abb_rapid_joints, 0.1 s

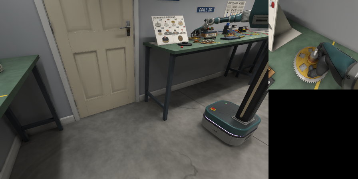R joints 74 37 -82 67 92 -40 19, 702 -95 877, -9 42 -90, 97 22 1, 36, tips 15 13 109, 15 84 113, 6 43 72, -10 40 63, -21 39 57. Torso joints 668. Base. Camera -438 1315 1100, 78 -38 -50, -45 -89 -2
MoveAbsJ [73.8,36.7,-82.4,67.1,91.6,-40.1,19.1], vmax, fine, tool0;
g_MoveTo 35.6;
Set_thumb [15.2,12.9,109.1];
Set_index [14.6,83.9,113.5];
Set_middle [6.1,43.2,71.6];
Set_ring [-9.7,40.0,63.5];
Set_little [-21.2,39.0,57.2];
Set_torso [668.1];
Set_base [0.0,0.0,0.0];

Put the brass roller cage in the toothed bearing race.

MoveAbsJ [75.2,37.1,-82.2,68.3,91.3,-41.7,20.5], vmax, fine, tool0;
g_MoveTo 36.2;
Set_thumb [15.2,13.0,109.1];
Set_index [14.4,83.6,112.5];
Set_middle [6.1,44.3,78.3];
Set_ring [-9.7,39.9,64.8];
Set_little [-21.3,39.0,59.0];
Set_base [0.0,0.1,0.0];
